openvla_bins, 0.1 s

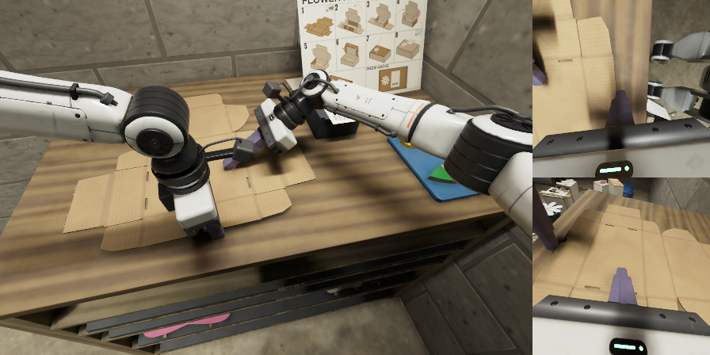R -88 -34 584, -75 55 36, -26 -75 61, 0. L -94 104 464, 9 63 77, 33 71 -62, 0. Base. Head -3 50. Camera 1263, 0 -65 -76

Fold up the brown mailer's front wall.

128 128 128 128 128 128 0 127 125 126 132 138 121 0 128 128 128 128 128
